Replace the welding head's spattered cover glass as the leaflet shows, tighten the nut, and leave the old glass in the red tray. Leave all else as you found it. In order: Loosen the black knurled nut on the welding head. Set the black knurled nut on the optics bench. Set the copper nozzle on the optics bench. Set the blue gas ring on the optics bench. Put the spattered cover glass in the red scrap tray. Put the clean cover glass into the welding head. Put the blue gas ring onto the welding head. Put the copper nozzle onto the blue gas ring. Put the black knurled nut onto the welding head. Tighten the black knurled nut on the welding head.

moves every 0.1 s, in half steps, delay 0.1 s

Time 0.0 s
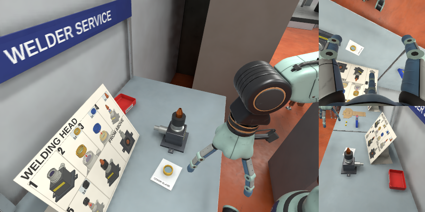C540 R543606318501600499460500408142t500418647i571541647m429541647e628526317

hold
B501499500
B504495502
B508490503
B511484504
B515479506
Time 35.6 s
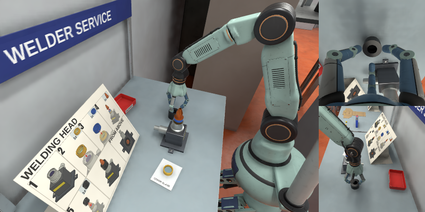C540 R524646432499600500558501419052t500466646i529517647m471517647e584534395

R500394484t500503500i497498500m503498500
R499398470t500506498i492495497m508495497
R499404459t500502501i500500501m500500501
R498414441t500504499i494496498m506496498
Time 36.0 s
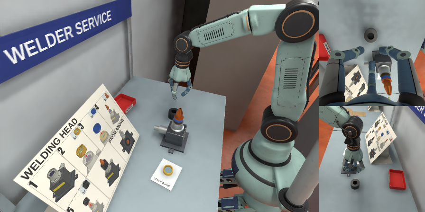C540 R524624427499600500558501419037t500472645i522513645m478513645e594529388

R498426425t500497501i502501501m498501501
R498446413t500498501i503502501m497502501
R497462403t500498501
R496482398
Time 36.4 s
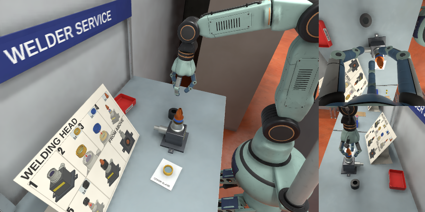C540 R524609410500600501559501419040t500471646i524514646m476514646e604527383

R497500403
R498522432
R499536463
R500528484
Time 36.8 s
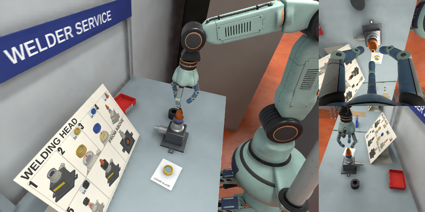C540 R524610392500600501559501419042t500471646i525515646m475515646e608526383

hold
hold
hold
R498516501
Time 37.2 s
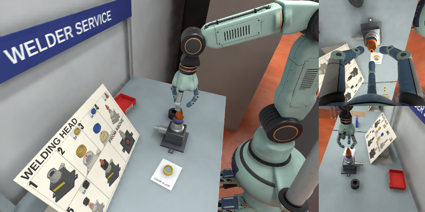C540 R524613391500600500558500419042t500471646i525515646m475515646e608526383

R498534501
R499546498
R499548498
R500542500t500503499i496497499m504498499
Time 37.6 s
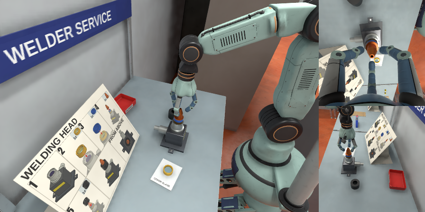C540 R524620391500600500558500419042t500471646i525515646m475515646e605527383

R501530502t500502500i498499500m502499500
R500514500t500503499i497498499m503498499
Rt500499501i501500501m499500501
Rt500502499i496498499m503498499
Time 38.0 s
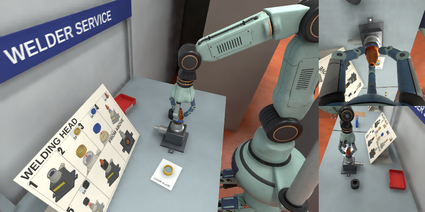C540 R524626391500600500558500419037t500473646i523513646m477513646e603527383

Rt500503501i497499501m503499501
Rt500507500i496498500m504498500
Rt500503500i497498499m504498499
Rt500504500i497498500m503498500
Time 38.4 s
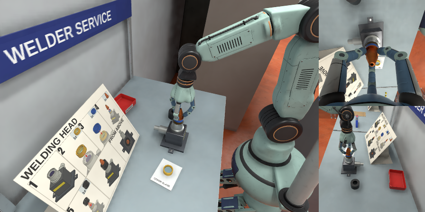C540 R524626391500600500558500419029t500478646i519511646m480512646e603527383

Rt500504500i497498500m503498500
Ri501501501
Rt500499500m503498500
Rt500503499i496497499m503498499
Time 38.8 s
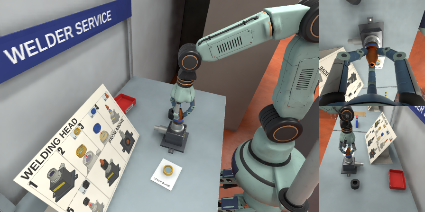C540 R524626391500600500558500419026t500480647i519512647m483510647e603527383

Rt500506497i491494496m506496496
Ri492495497m505497497
Ri494496497
Rt500505498m505497498
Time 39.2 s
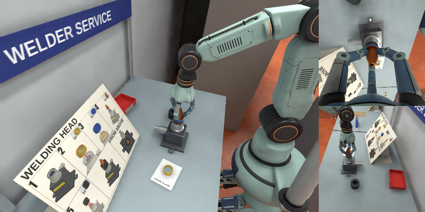C540 R524626391500600500558500419023t500480646i518510647m484510646e603527383

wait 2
R500488500
R503476501i493496497m506496497
R507456508500502500500t500506498
R517446520500504500500
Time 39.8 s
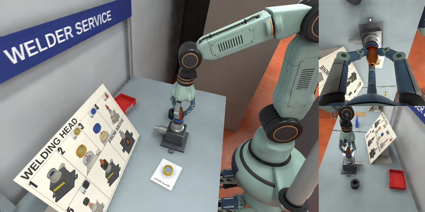C540 R524623391500600500558500419023t500480646i518510646m484510646e604527383

R535470544500504500500i492495497m507495497
R553506564500506500500t500507497i491494496m508495496
R560534571500506500500
R556550569502504499500m508495496
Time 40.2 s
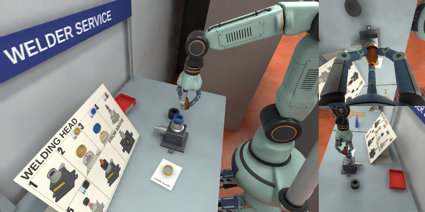C540 R531618400500600500556500417023t500481646i517510647m484509646e611526381

R552562565502504499500
R549570560502504499500
R546578554502504499500
R539584547
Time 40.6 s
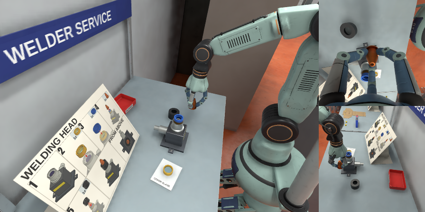C540 R543631414499600499553500415023t500481646i517510647m484509646e611526380

R530592536502504499500
R521592527
R512576516502502499500
R506554506
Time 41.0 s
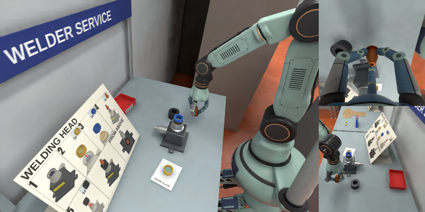C540 R550652423500600499550499414023t500481646i517510647m484509646e598528387

R503528501
hold
hold
hold
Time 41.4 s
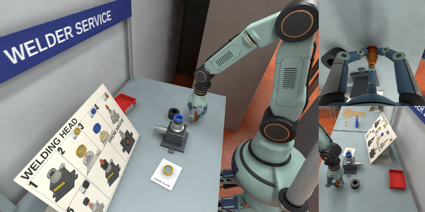C540 R550657424500600500550500413023t500481646i517510647m484509646e596529389

R500510500
R500520500500502500500
R500520500m507494496
R500514500t500505498i493496497m505495498
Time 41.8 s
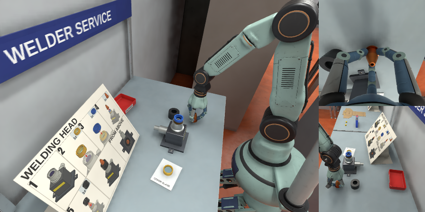C540 R550660424500600500549500413023t500481646i517510647m484509646e594530390

R500508500t500502499i498499499m502499499
Rt500499500i501500500m499501500
Rt500497500i503502500m498502500
Rt500495500i504502500m496503500
Rt500492500i507504500m492505500
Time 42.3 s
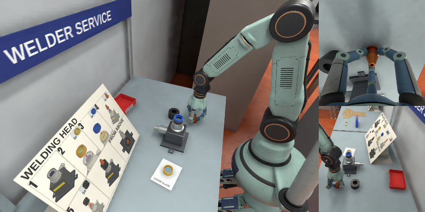C540 R550662424500600500549500413026t500479646i519511647m482510646e593530391

Ri505503500m494503500
Rm496502501
hold
hold
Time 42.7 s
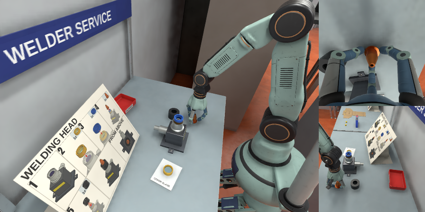C540 R550662424500600500549500413042t500471646i525515647m475514646e592530391

R500480500
R500456500
R501432497
R498414497t500495500i505502500m496503500
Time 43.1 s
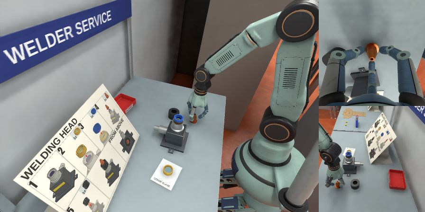C540 R550655424500600500549500413042t500471646i525515647m475514647e596529389

R492408491
R484408481
R472416468i501501500
R462424455m499500500
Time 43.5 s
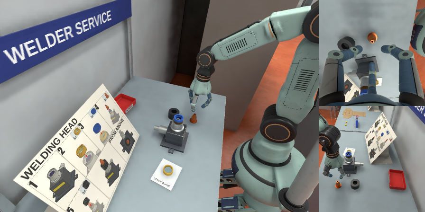C540 R548635421500600500549500413051t500466646i529517647m471517647e608526380

R453438444
R447448436
R442458432
R440470429498500501500
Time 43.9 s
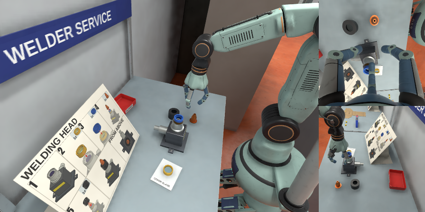C540 R537621408500600501550501413052t500466646i529517647m471517647e613526379

R440488429
R443502434
R459520454
R479532475
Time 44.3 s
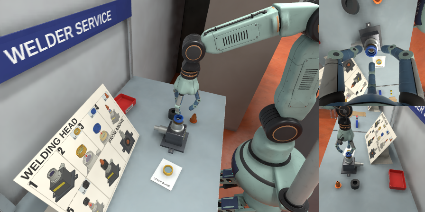C540 R525619393500600501550501413052t500466646i529517647m471517647e607526383

R495524491
hold
hold
hold
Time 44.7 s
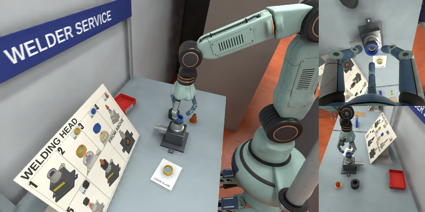C540 R524623391500600500549500413052t500466646i529517647m471517647e604527383

R499516498
R499530498i499499500m501499500
R500532500t500504499i495497498m506497498
R501528502t500500501i499500500m501499500
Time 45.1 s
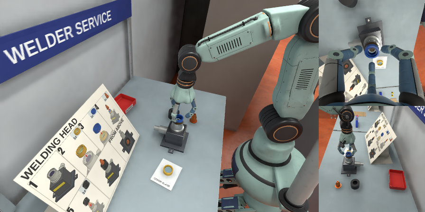C540 R524627391500600500549500413051t500466646i529517647m471517647e603527383

R500516500t500503500i496498499m504498499
R500506500t500500501i501501501m499501501
hold
R500500500t500505500i497498501m503498501
Rt500506500m504497500
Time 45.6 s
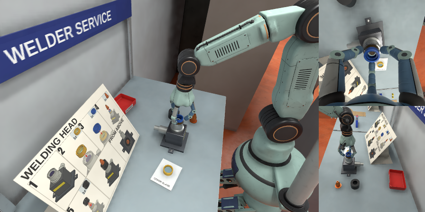C540 R524630391500600500549500413047t500468647i527516646m474516647e601527383

Rt500506500i496497500m505497500
Rt500506500i495497500m505497500
Rt500503499i497498499m503498499
Rt500505498i493496497m507496497
Rt500508496i489494495m510494495
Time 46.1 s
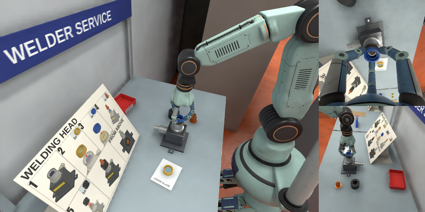C540 R524630391500600500549500413037t500474647i523514647m477513647e601527383

hold
Ri491494496
hold
hold
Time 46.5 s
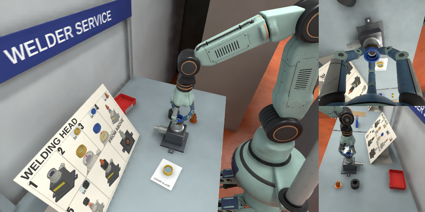C540 R524630391500600500549500413035t500475646i522513647m478512646e601527383

R500488500
R499476503
R490460515
R478452534
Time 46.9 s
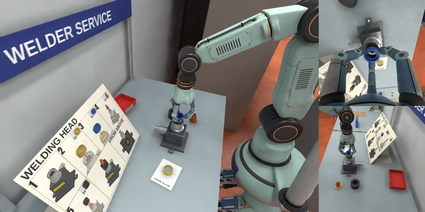C540 R524627392500600500549500413035t500475646i522513647m478512646e602527383

R462474559
R448502579
R444522586
R444536583
